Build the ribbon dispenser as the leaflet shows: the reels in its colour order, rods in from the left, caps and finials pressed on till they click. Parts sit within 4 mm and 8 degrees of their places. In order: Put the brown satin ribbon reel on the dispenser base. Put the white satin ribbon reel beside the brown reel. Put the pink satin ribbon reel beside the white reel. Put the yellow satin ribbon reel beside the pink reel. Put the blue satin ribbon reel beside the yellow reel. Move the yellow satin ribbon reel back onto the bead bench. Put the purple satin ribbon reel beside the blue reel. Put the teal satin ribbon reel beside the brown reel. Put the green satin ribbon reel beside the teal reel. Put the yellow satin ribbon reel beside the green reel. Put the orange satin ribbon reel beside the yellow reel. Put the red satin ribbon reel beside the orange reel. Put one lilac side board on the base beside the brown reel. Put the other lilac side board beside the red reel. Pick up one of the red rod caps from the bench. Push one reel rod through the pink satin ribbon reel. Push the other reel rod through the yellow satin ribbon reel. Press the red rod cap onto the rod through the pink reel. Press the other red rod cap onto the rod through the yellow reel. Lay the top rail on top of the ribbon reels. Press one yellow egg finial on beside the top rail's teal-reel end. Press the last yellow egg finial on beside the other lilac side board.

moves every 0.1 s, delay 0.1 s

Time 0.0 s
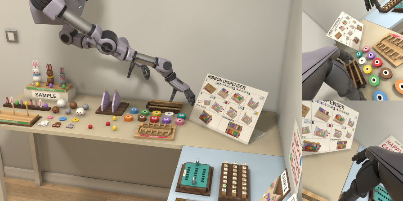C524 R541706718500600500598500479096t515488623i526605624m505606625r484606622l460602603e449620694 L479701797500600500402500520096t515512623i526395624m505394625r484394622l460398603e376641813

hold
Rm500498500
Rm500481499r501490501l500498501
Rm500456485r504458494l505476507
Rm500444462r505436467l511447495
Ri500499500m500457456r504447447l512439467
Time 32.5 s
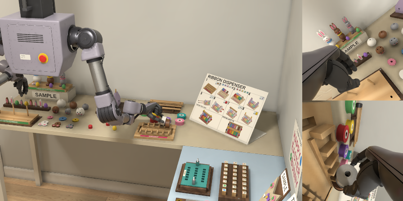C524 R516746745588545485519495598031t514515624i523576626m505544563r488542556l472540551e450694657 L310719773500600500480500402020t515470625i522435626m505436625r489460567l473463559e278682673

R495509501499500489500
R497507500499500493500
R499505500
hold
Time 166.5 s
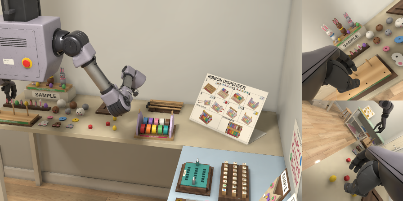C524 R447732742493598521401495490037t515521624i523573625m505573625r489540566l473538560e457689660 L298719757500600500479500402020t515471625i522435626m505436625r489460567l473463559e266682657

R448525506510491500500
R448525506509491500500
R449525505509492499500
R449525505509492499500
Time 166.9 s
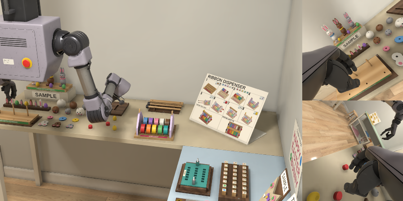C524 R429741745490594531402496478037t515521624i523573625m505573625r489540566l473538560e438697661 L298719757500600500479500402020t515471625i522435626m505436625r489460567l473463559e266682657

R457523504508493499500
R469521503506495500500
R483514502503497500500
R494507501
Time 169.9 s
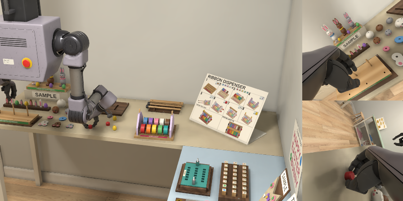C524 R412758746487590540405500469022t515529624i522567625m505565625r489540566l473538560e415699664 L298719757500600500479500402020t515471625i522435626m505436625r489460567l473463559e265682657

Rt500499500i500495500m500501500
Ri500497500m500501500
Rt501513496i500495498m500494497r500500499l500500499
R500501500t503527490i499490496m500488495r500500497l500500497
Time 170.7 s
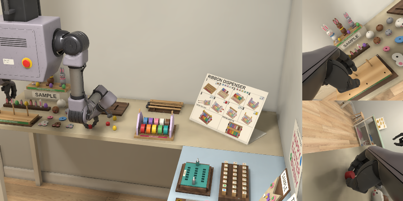C524 R412757746487591540405500470016t515533624i522564625m505563625r489540563l473538557e415699664 L298719757500600500480500402020t515471625i522435626m505436625r489460567l473463559e266683658

R500482510490509504500r500500497l500500498 L504496547505486500500
R499488513487512506500t502521492r500500497l500500498 L503496554506484501500
R500491513486513507500i499488496l500501498 L504497557506483501500
R499491513486513507500m500488495r500501497l500501498 L504498556506483501500
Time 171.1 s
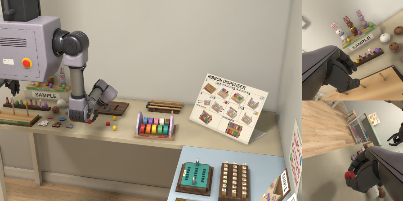C524 R411750749486594530402492481016t515533624i522564625m505563625r489540560l473538555e415699668 L299718775500600507498507400020t515471625i522435626m505436625r489460567l473463559e283694672

R499491513486513507500l500501498 L504498555507483501500
R499491513486513506500 L503498549506485501500
R499491512487513506500r500501499l500501498 L502499537505489501500
R499491512487513507500 L501500524503493501500
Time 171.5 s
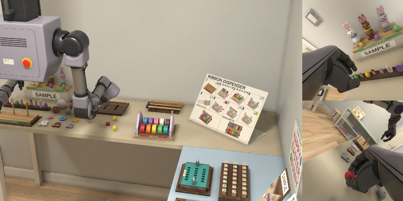C524 R411747754482597514402481503016t515533624i522564625m505563625r488541557l473539552e419698675 L300717798497599514521514403020t515471625i522435626m505436625r489460567l473463559e300698691

R499492512487513507500
R500492513486513506500 L500500503501499500500
R499491513486513506500
R499491512487513507500
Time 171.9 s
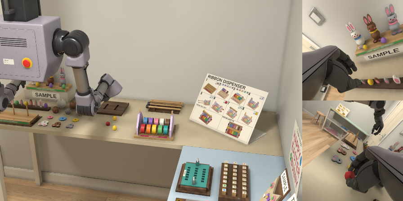C524 R410743759474597499407475525016t515533624i522564625m505563625r488542556l472540551e422697681 L301717804495599516527517405020t515471625i522435626m505436625r489460567l473463559e304698696

R500491513487514507500
R500492512486514506500
R500492512486513506500
R500493512487513506500
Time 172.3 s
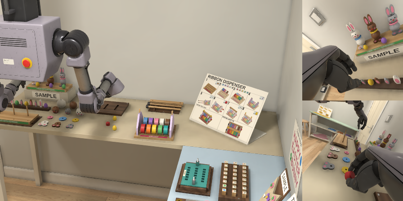C524 R410739763464592486416474548016t515533624i522564625m505563625r488542556l472540551e425695685 L300717804495598517527517405020t515471625i522435626m505436625r489460567l473463559e304698696

R500493512487513506500
R500493512487513506500
R500493512486513507500
R500493512487513507500
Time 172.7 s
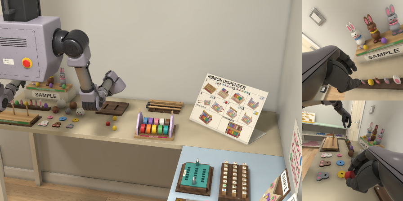C524 R409736768452585476429479567016t515533624i522564625m505563625r488542556l472540551e427694689 L300717804495598517527517405020t515471625i522435626m505436625r489460567l473463559e304698696

R500493511487513506500
R500493511486513506500
R500493511486513506500
R500493511487513506500 L500500500
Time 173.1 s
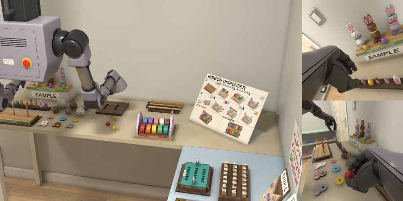C524 R408732773440574470445488583016t515533624i522564625m505563625r488542556l472540551e429693692 L300717804495598517527517405020t515471625i522435626m505436625r489460567l473463559e304698696

R499493511487513506500
R499494511486514506500
R499494511486513506500
R500493511487513506500
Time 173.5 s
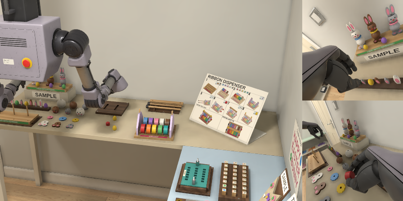C524 R408729777428562469462502593016t515533624i522564625m505563625r488542556l472540551e429692693 L300717804495598517527517405020t515471625i522435626m505436625r489460567l473463559e304698696

R500493511487513506500
R500494510487513506500
R499494510487513506500
R499494508488512506500
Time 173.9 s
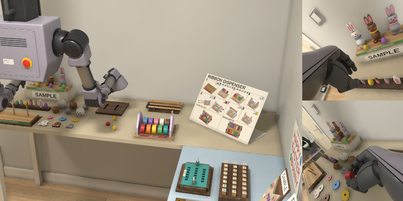C524 R407726782417550473479518596016t515533624i522564625m505563625r488542556l472540551e429692694 L300717804495598517527517405020t515471625i522435626m505436625r489460567l473463559e304698696

R499495507491509505500
R500498504494505503500
R500499502
R500500500499501500500
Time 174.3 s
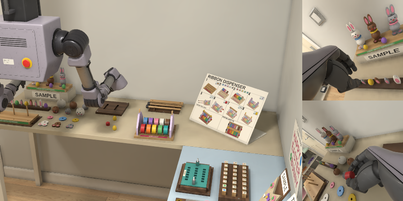C524 R407724785411540478490530595016t515533624i522564625m505563625r488542556l472540551e429692694 L300717804495598517527517405020t515471625i522435626m505436625r489460567l473463559e304698696

hold
hold
B501498499
Rt503520493r500501500l500501500 B502493496
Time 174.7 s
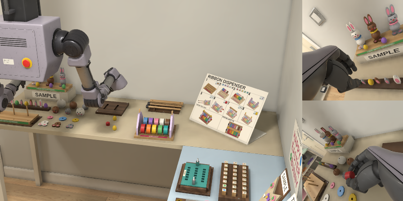C524 R407724785411540479491531595016t515533624i522564625m505563625r488542556l472540551e428692694 L300717804495598517527517405020t515471625i522435626m505436625r489460567l473463559e304698696

B504485492
B505476487
B507468482
B509461478
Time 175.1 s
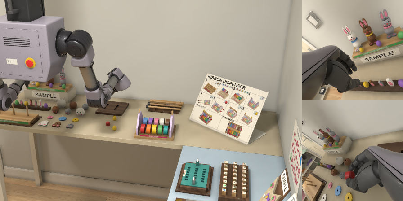C524 R415724784410540481493531595016t515532624i522564625m505563625r488543556l472540551e435692693 L309717806496598517525517405020t515471625i522435626m505436625r489460567l473463559e310698697

B511454474
B512448471
B513442468
B513437465
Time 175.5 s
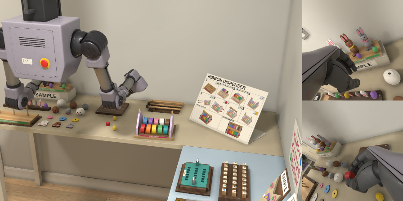C524 R442724780409540487500531595016t515532624i522564625m505562625r488543556l472540551e456692687 L338717809497598517518518403020t515471625i522435626m505436625r489460567l473463559e331698701

B514434463
B515431461
B515429461
B515428460
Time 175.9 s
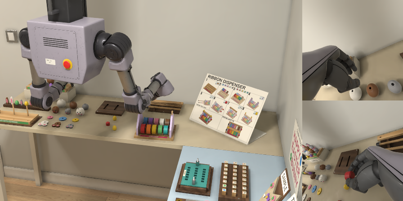C524 R483724770408540497510531595016t515532624i522564625m505562625r488543556l472540551e486692677 L382717810499598517508517402020t515471625i522435626m505436625r489460567l473463559e364698703

B515426459
B515429460
B515431461
B514433462
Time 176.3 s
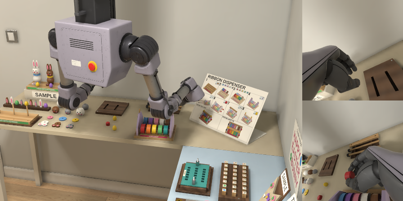C524 R530724753409540509522531593016t515532624i522564625m505562625r488543556l472540551e524692657 L435717805501598517495517402020t515471625i522435626m505436625r489460567l473463559e408698701

B513438465
B513442468
B512447471
B511453474
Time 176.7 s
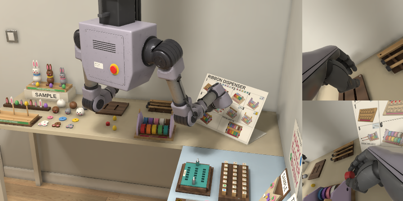C524 R561724737410540517531531590016t515532624i522564625m505562625r488543556l472540551e543692645 L471717798503598517486517403020t515471625i522435626m505436625r489460567l473463559e430698697

B509460477
B507468482
B505475486
B504483491
